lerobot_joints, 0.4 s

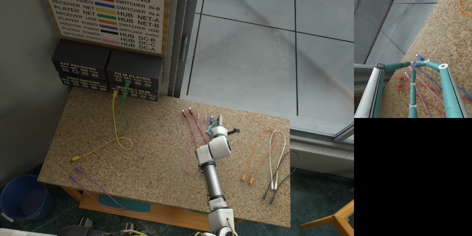R joints 15 59 -28 92 34 -39 -150, 678 -537 99, 73 -7 -68, -69 -1 -73, 18, tips 0 -15 199, 13 7 199, -13 8 199. Torso joints 452. Base. Camera 17 -293 1419, 45 -3 -89, 11 -99 8
{"j1.pos": 14.6, "j2.pos": 59.0, "j3.pos": -27.8, "j4.pos": 91.9, "j5.pos": 34.2, "j6.pos": -39.1, "j7.pos": -149.7, "grip.pos": 10, "thumb_x.pos": 0.0, "thumb_y.pos": -15.0, "thumb_z.pos": 199.3, "index_x.pos": 13.4, "index_y.pos": 7.3, "index_z.pos": 199.0, "middle_x.pos": -13.1, "middle_y.pos": 7.8, "middle_z.pos": 199.0, "t1.pos": 452.0, "forward.pos": 0.0, "left.pos": 0.0, "turn_left.pos": 0.0}

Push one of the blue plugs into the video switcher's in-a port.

{"j1.pos": 18.2, "j2.pos": 58.0, "j3.pos": -30.6, "j4.pos": 84.8, "j5.pos": 41.5, "j6.pos": -35.3, "j7.pos": -154.7, "grip.pos": 10, "thumb_x.pos": 0.0, "thumb_y.pos": -14.8, "thumb_z.pos": 199.3, "index_x.pos": 13.3, "index_y.pos": 7.3, "index_z.pos": 199.0, "middle_x.pos": -13.8, "middle_y.pos": 8.3, "middle_z.pos": 199.1, "t1.pos": 452.0, "forward.pos": 0.2, "left.pos": 0.1, "turn_left.pos": 0.0}
